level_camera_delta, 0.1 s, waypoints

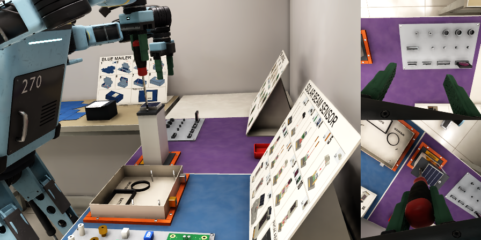R -120 86 989, 2 100 1, -61 0 79, 29. L -72 185 1287, 1 100 0, 43 -1 90, 76. Base. Camera 428, -2 28 96, 100 9 0

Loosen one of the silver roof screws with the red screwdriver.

R500492500499504501472 L500500500500500500500 B500500500
